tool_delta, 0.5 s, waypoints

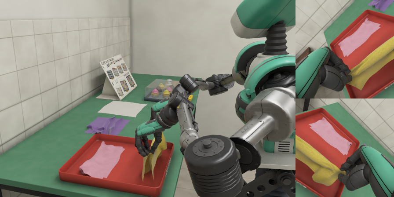R 55 449 1011, -4 100 -1, -99 -4 13, 0, tips 16 31 123, 21 44 123, 4 43 123, -12 47 122, -28 88 110. L 7 449 817, -4 100 3, 93 5 -36, 0, tips 17 -32 123, 21 -46 124, 5 -43 123, -12 -47 122, -28 -49 110. Base. Camera 585, 1 30 95, 100 -2 0

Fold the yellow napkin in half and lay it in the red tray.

R500496502500500500500t504530486i498483491m500493496r500500500l501500500 L500504503500500500500t503465483i498519489m500506496r500500500l500500500 B500500500
